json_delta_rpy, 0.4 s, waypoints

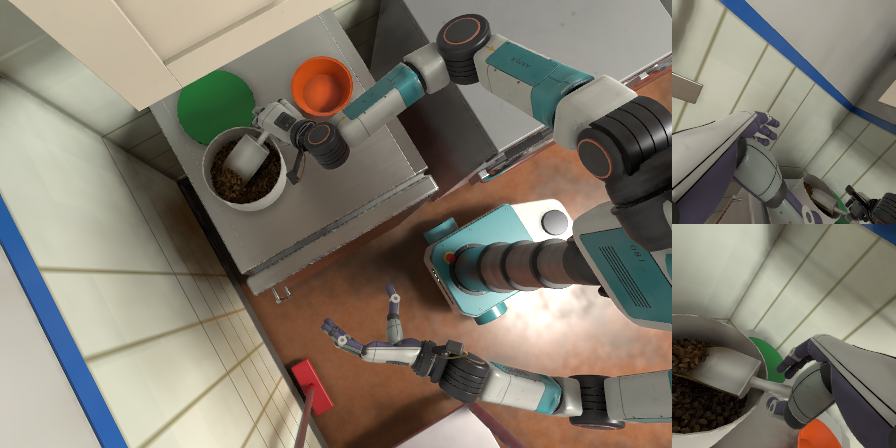R 441 -602 140, 13 -26 -96, 36 -89 29, 36, tips 15 22 122, 24 73 123, 7 73 123, -9 31 78, -19 32 70. L 470 -167 317, 0 -96 -26, -99 3 -13, 93, tips 20 20 118, 24 -117 111, 5 -107 122, -13 -105 120, -28 -102 98. Camera 478 -232 1207, -6 -10 -99, -87 50 0

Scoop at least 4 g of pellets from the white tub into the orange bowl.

{"right": {"position": {"x": -0.5, "y": -4.6, "z": -18.0}, "rotation": {"roll": -0.2, "pitch": 7.5, "yaw": -2.4}, "grip": 0.38, "thumb": {"thumb_x": -0.5, "thumb_y": 0.4, "thumb_z": -0.1}, "index": {"index_x": -0.1, "index_y": -0.1, "index_z": 0.1}, "middle": {"middle_x": 0.0, "middle_y": 0.1, "middle_z": 0.0}, "ring": {"ring_x": 0.0, "ring_y": -0.1, "ring_z": -0.2}, "little": {"little_x": 0.9, "little_y": -0.2, "little_z": 0.1}}, "left": {"position": {"x": -0.3, "y": -0.3, "z": -0.1}, "rotation": {"roll": 0.2, "pitch": 0.4, "yaw": -0.1}, "thumb": {"thumb_x": 0.1, "thumb_y": 0.0, "thumb_z": 0.0}, "index": {"index_x": 0.1, "index_y": 0.0, "index_z": 0.0}, "middle": {"middle_x": -0.3, "middle_y": 0.0, "middle_z": -0.4}, "ring": {"ring_x": 0.7, "ring_y": -0.1, "ring_z": -0.4}}}
